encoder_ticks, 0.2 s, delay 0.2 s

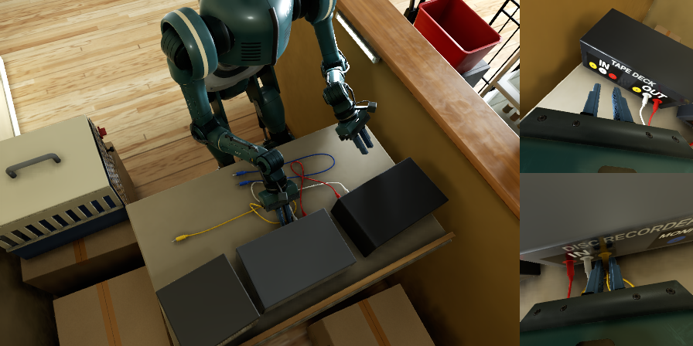R joints 8 -1 -10 110 -12 -80 18, 513 -193 784, 63 -11 -77, -17 -99 0, 11. L joints 18 17 -38 122 -15 -95 50, 482 151 864, 74 19 -65, 25 -97 -1, 22. Torso joints 354. Base. Camera 744 -549 1834, -35 33 -88, 60 80 6
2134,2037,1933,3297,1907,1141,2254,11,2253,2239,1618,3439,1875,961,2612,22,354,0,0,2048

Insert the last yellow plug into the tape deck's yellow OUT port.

2133,2038,1932,3303,1906,1131,2252,22,2253,2239,1618,3439,1874,961,2612,22,354,0,0,2048
